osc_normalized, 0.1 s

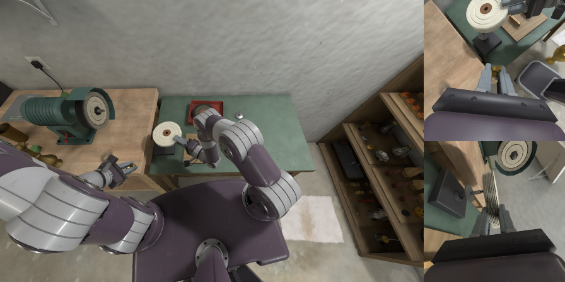R 449 85 955, 69 72 -4, 3 3 100, 24. L 314 283 1020, 52 -41 -75, -81 -52 -28, 18. Base. Camera 6 -11 1688, 48 -10 -87, -20 -98 0

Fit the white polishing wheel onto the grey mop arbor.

[0.013, 0.077, -0.005, 0.011, -0.005, -0.023, 1.00, 0.000, 0.000, 0.000, 0.000, 0.000, 0.000, 0.99, 0.000, 0.000, 0.000]
